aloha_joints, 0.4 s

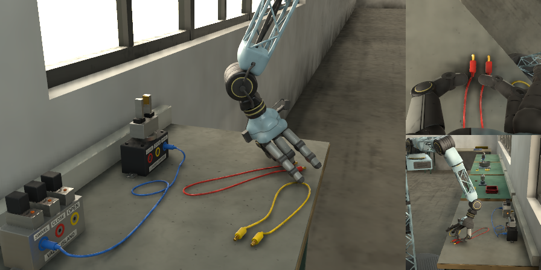R joints 73 80 19 85 105 -50 63, 281 -612 22, -47 -15 -87, -43 90 8, 20, tips 0 -23 158, 30 124 157, 0 20 160, -30 124 157. Torso joints 852. Camera 499 535 514, 1 -94 -34, -100 -1 0
[1.267, 1.404, 0.335, 1.490, 1.827, -0.879, 1.099, 0.13, 0.000, -0.023, 0.158, 0.030, 0.124, 0.157, 0.000, 0.020, 0.160, -0.030, 0.124, 0.157, 0.852]

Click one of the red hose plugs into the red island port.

[1.264, 1.433, 0.326, 1.464, 1.818, -0.867, 1.103, 0.05, 0.000, -0.017, 0.158, 0.030, 0.124, 0.157, 0.000, 0.014, 0.160, -0.030, 0.125, 0.157, 0.852]
